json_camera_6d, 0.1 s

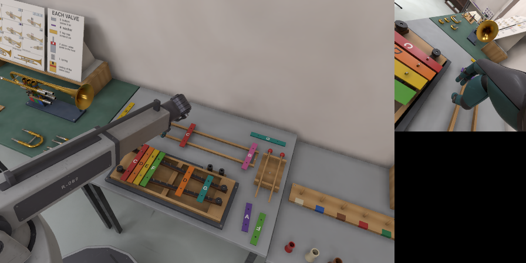R -172 9 1208, 0 65 76, -92 -31 26, 28, tips 15 26 122, 23 69 123, 6 69 123, -9 31 78, -18 32 70. Base. Camera 1000, 1 -65 -76
{"arm": {"position": [-0.172, 0.009, 1.208], "rotation": [-0.401, 0.698, -0.594, -0.916, -0.306, 0.259], "gripper": 0.028, "thumb": [0.015, 0.026, 0.122], "index": [0.023, 0.069, 0.123], "middle": [0.006, 0.069, 0.123], "ring": [-0.009, 0.031, 0.078], "little": [-0.018, 0.032, 0.070]}, "base": [0.000, 0.000, 0.000]}

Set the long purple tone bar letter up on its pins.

{"arm": {"position": [-0.198, -0.022, 1.243], "rotation": [-0.403, 0.701, -0.589, -0.915, -0.311, 0.256], "gripper": 0.029, "thumb": [0.015, 0.026, 0.122], "index": [0.023, 0.069, 0.123], "middle": [0.006, 0.069, 0.123], "ring": [-0.009, 0.031, 0.077], "little": [-0.018, 0.032, 0.071]}, "base": [0.000, 0.000, 0.000]}
